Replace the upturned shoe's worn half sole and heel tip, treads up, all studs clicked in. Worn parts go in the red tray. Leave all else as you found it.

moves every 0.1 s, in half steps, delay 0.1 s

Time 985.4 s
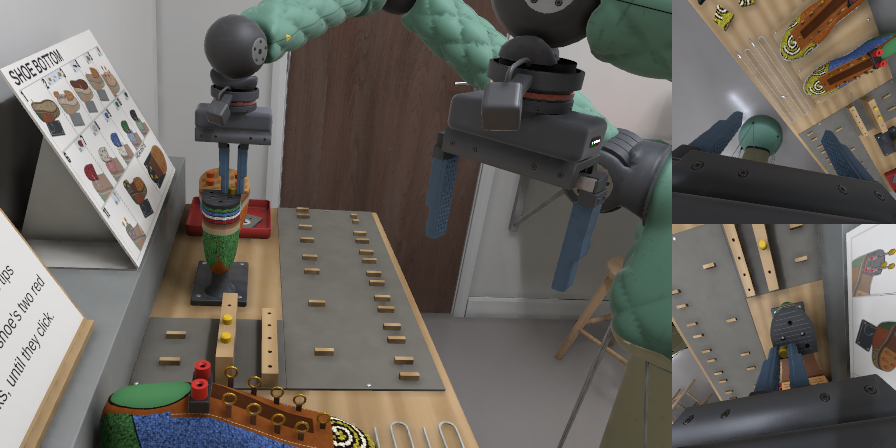C523 R466587471500600500401500488012e533507577 L538556366500600500426500568110e658521329

R503512501
R503502501
R503492501
R503490501
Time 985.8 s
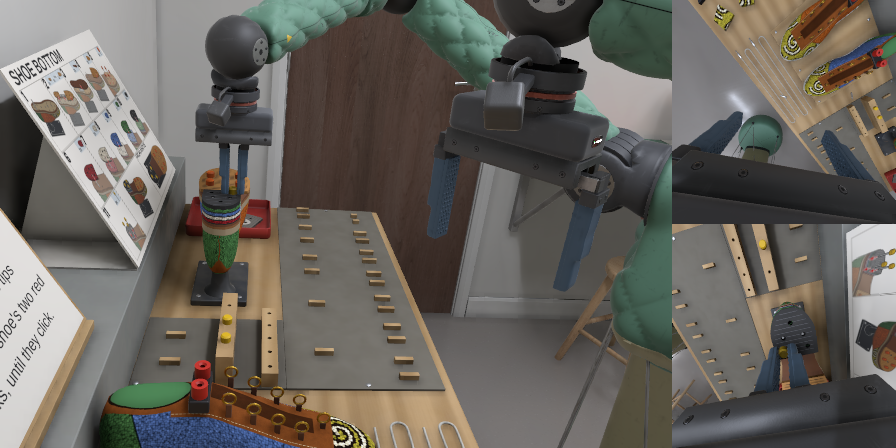C523 R466587471500600500401500488012e533507577 L537557366500600500426500567110e657521329

hold
hold
R503492501
R503494501500500500512
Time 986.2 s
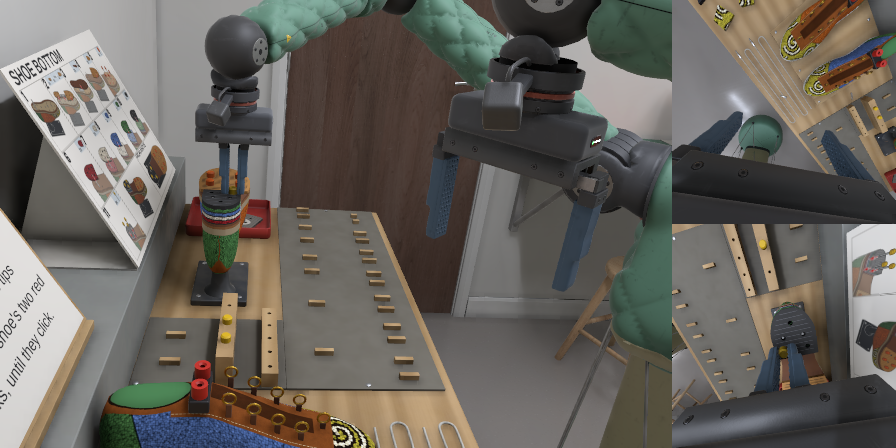C523 R466587471500600500401500488012e533507577 L538556366500600500426500567110e658521329

hold
R503496501
hold
R504494501
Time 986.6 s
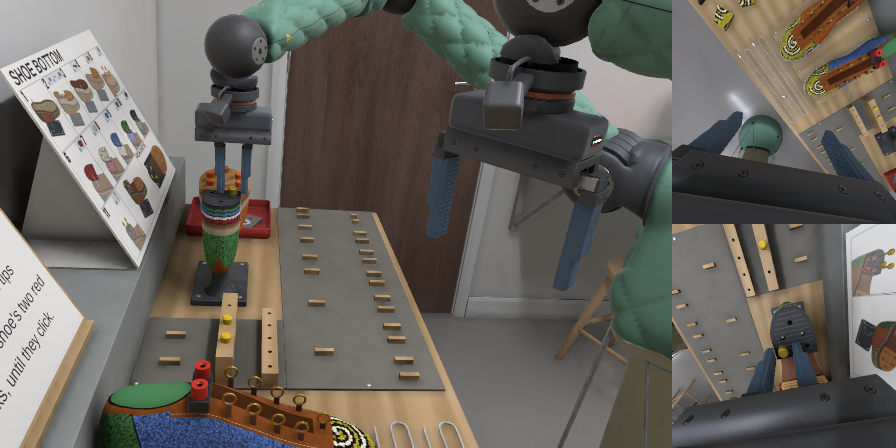C523 R466587471500600500401500488024e533507577 L538556366500600500426500567110e658521329

R504480499
R505466494
R508462472
R512470446
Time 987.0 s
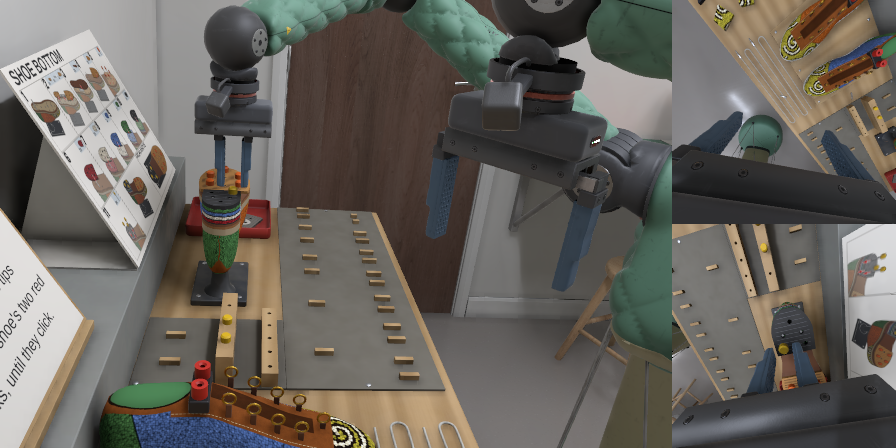C523 R466582469500600500401500488024e534505575 L538556366500600500426500567110e658521328

R515490420
R514508405
R517528400
R516544405
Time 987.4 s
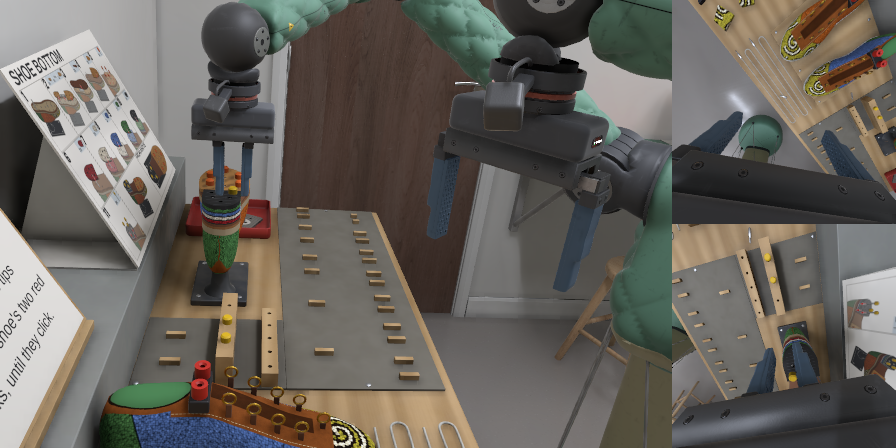C523 R468584451500600501401500488024e530499558 L538557365500600500426500567110e658521329

R516560417
R513572429
R511582442
R509592455
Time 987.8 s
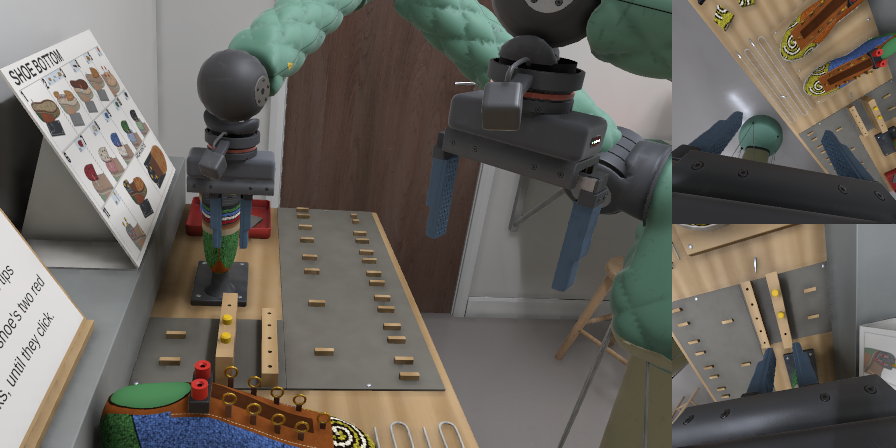C523 R471599435501600501401501488024e524499542 L538556366500600500426500568110e658520329

R506592473
R504588486
R505568496
R504542501
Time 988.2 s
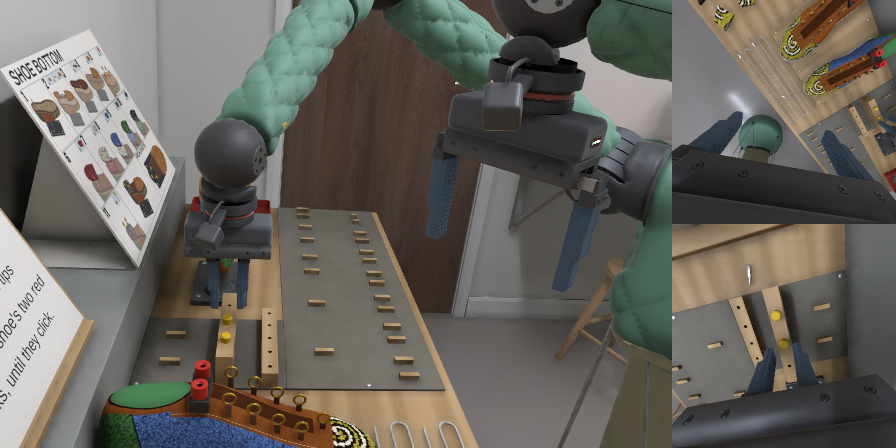C523 R471618431501600501401501488024e519504534 L537557366500600500426500567110e658520329

R504516501
hold
hold
R502496499
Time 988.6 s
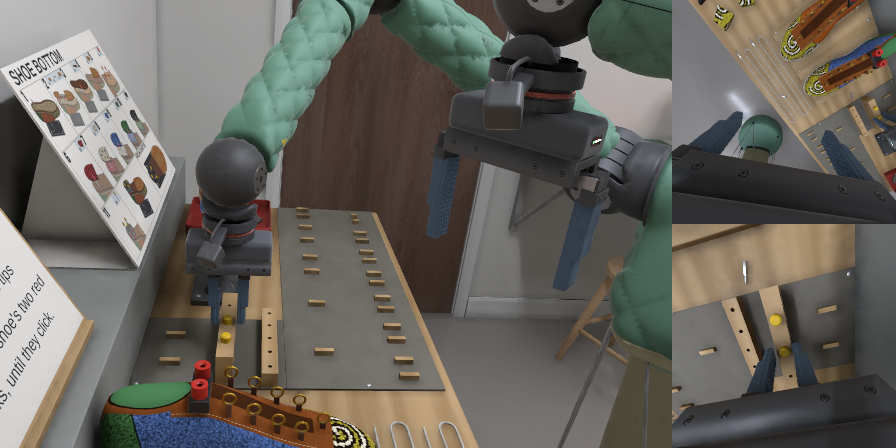C523 R471620431500600500401500488024e518505534 L538556366500600500426500567110e658520329

hold
hold
R503496501501502502475
hold
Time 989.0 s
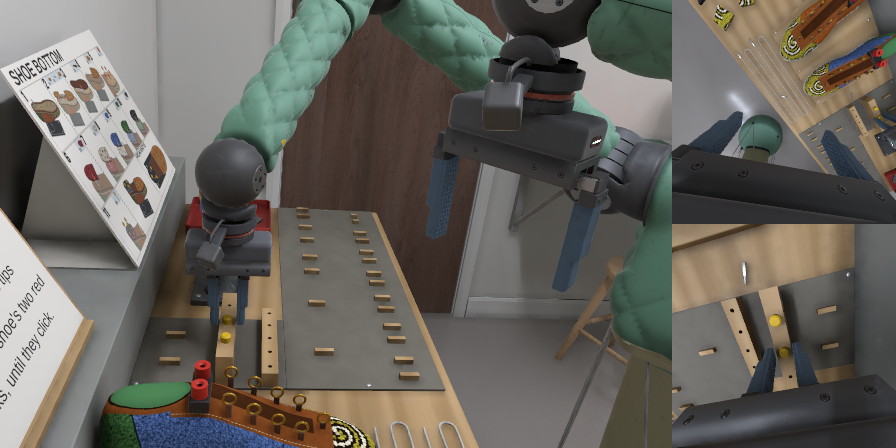C523 R471620431500600500401500489024e518505534 L538557366500600500426500567110e658520329

R503496501500500500500
hold
R503494501
R504478501
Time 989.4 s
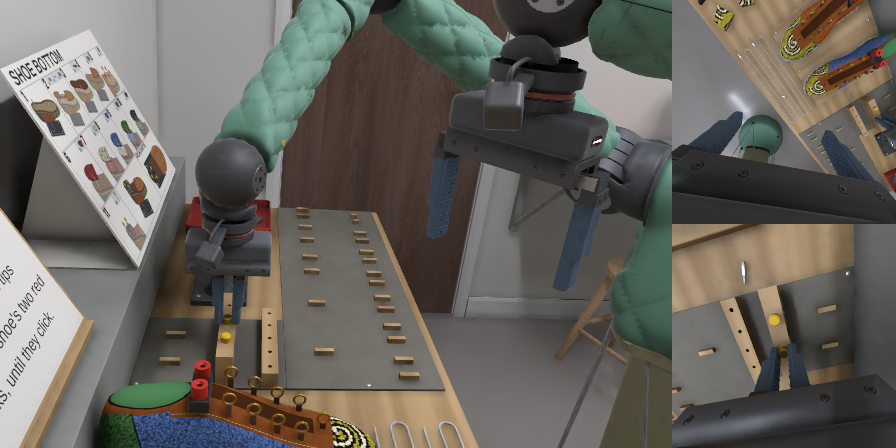C523 R471620431500600500401500489012e518505534 L538556366500600500426500567110e658520329

R504458499
R504436499
R503422501
R500408508
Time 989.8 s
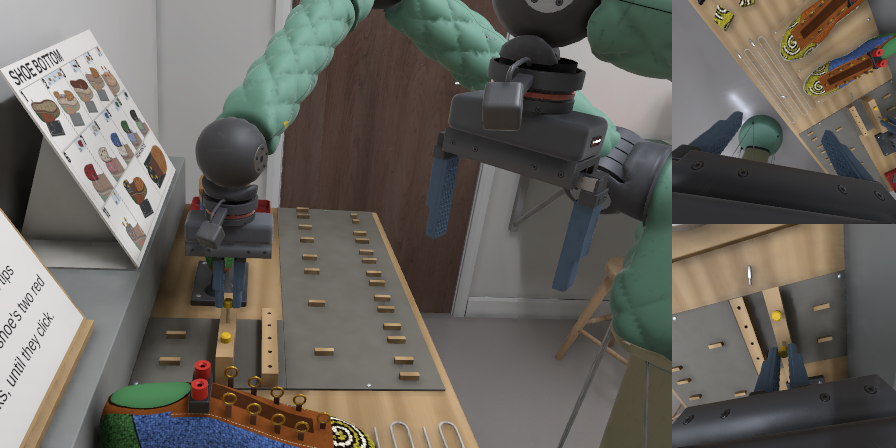C523 R471609431500600500401500489012e521501537 L538556366500600500426500567110e658520329

R497402516
R492398530
R488400543500500500500
R483404560
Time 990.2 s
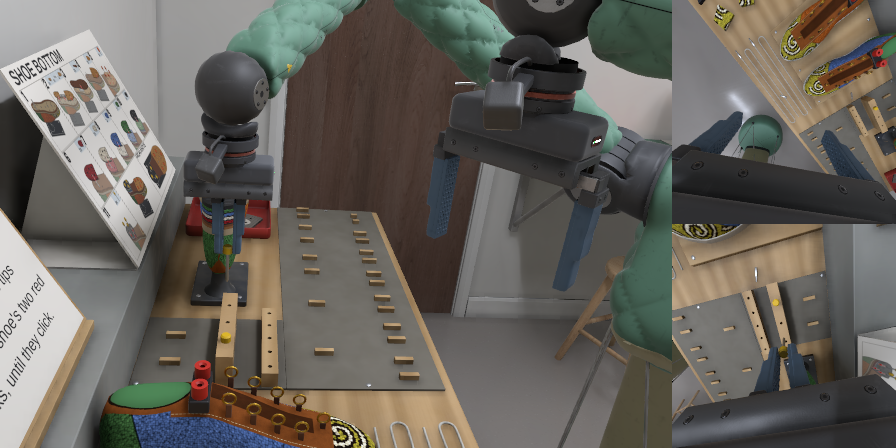C523 R469589436500600500401500489012e527497545 L538556366500600500426500568110e658520329

R480410569
R476420579
R474432584
R472442591
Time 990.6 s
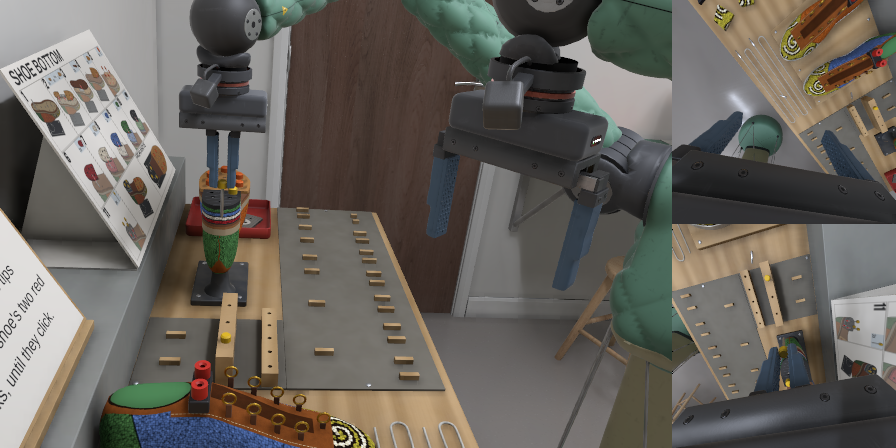C523 R464573452500600499401500489012e531497560 L538556366500600500426500567110e658520329

R472458592
R475484581
R482510564
R492526534
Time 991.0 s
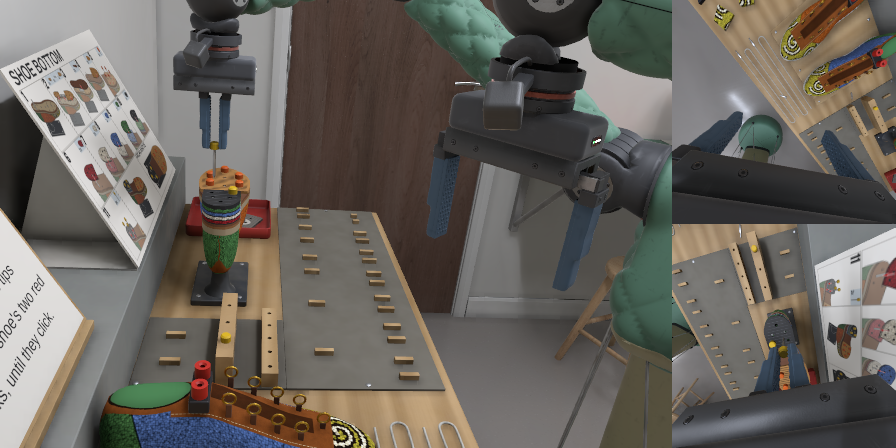C523 R458570469500600499401500489012e534502571 L538556366500600500426500567110e658521329

R500530513
R503520501
hold
hold
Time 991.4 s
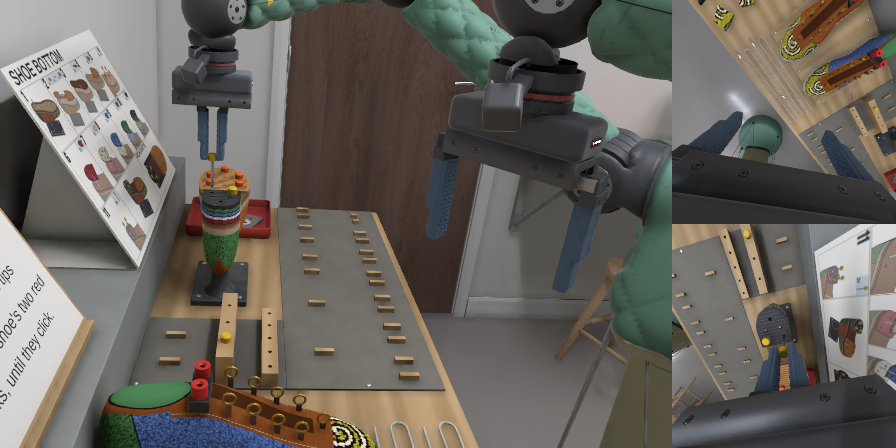C523 R458574470500600500401500489012e533504573 L538557365500600500426500567110e658521328

hold
hold
hold
R504500499
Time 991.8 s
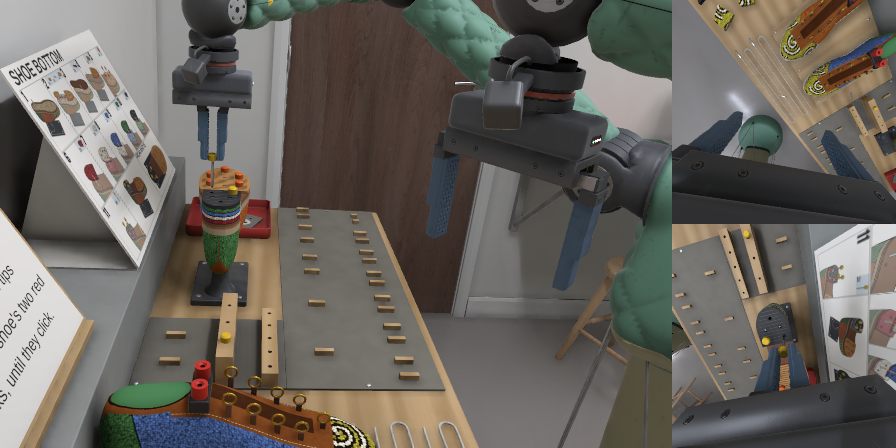C523 R458574471500600500401500489012e533504573 L538556366500600500426500568110e658521329

R504506501
R503508501
R503508501
R504508501
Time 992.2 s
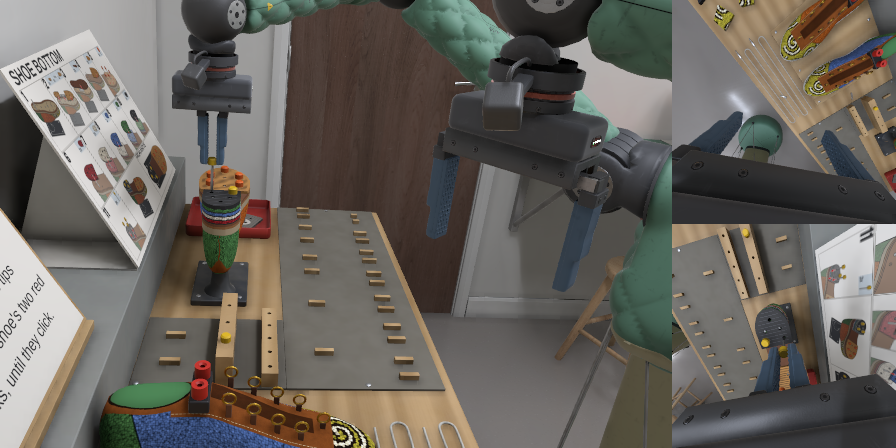C523 R458576470500600500401500489012e532504573 L538556366500600500426500567110e658521329

R504508501
hold
hold
hold
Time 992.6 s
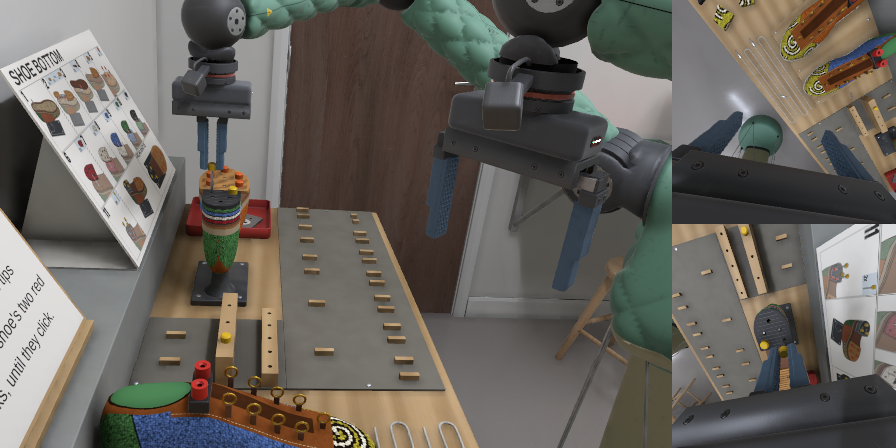C523 R458578470500600500401500489012e532505573 L538556366500600500426500567110e658521329

hold
R504514501
R504532501
R503540501
R503536501
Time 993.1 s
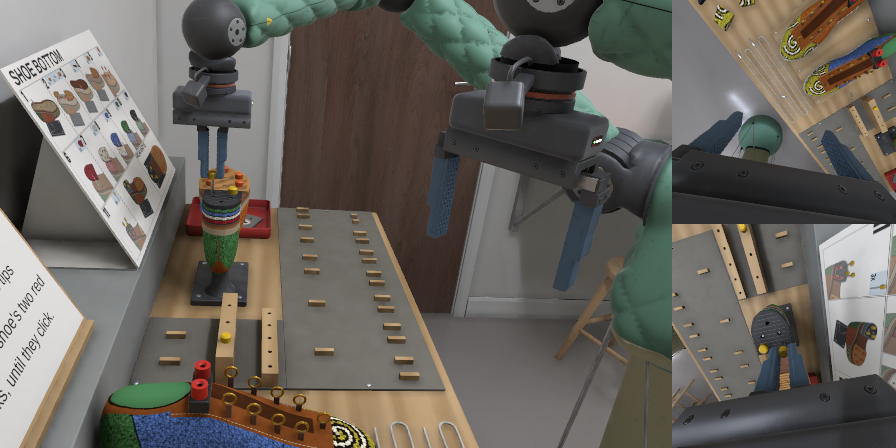C523 R458584470500600500401500489012e531507573 L538556366500600500426500567110e658521329

R504528501
R504520501
R504514501
hold
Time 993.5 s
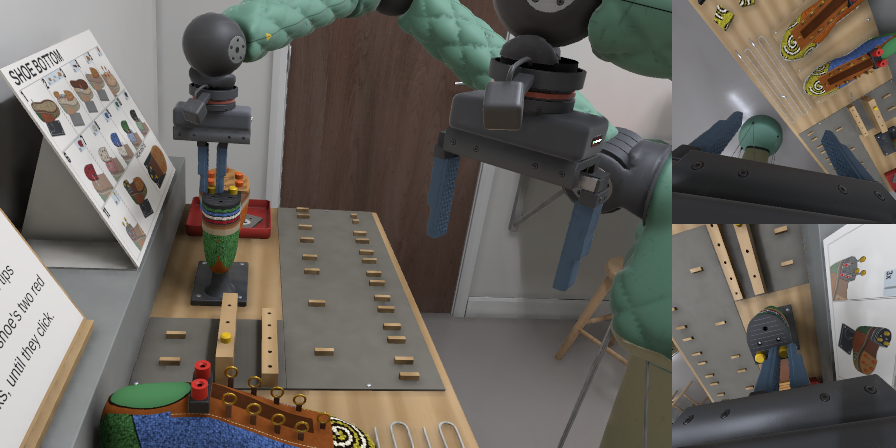C523 R458587470499600500401499489012e530508573 L538556366500600500426500567110e658520329

R503502501
R503492501
R503490501
hold
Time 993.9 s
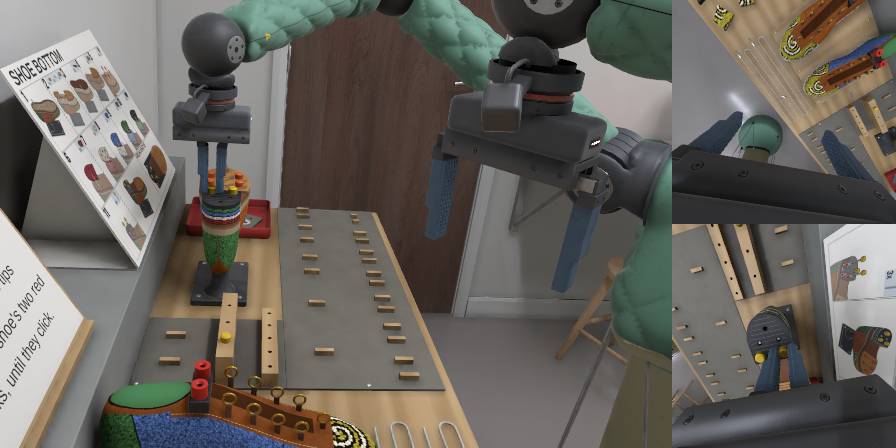C523 R458587470500600500401500489012e530508573 L537557366501600500426500567110e658521329

hold
R503492501
R503494501500500500512
hold
hold
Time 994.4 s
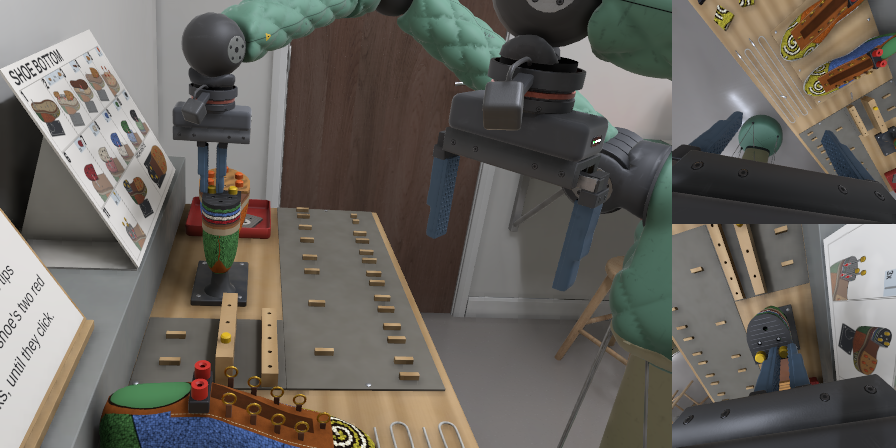C523 R458587470500600500401500489012e530508573 L538556366500600500426500567110e658520329

hold
R504494501
R504480499
R506464492
